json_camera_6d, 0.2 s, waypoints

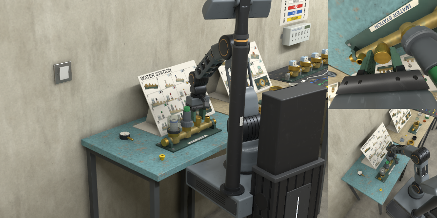R 155 38 2190, 0 94 35, -88 16 -44, 39. Camera 885, 0 -94 -35
{"arm": {"position": [0.155, 0.038, 2.190], "rotation": [0.468, 0.308, -0.828, -0.884, 0.161, -0.439], "gripper": 0.039}}

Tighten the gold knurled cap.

{"arm": {"position": [0.155, 0.037, 2.190], "rotation": [0.146, 0.345, -0.927, -0.989, 0.049, -0.137], "gripper": 0.054}}
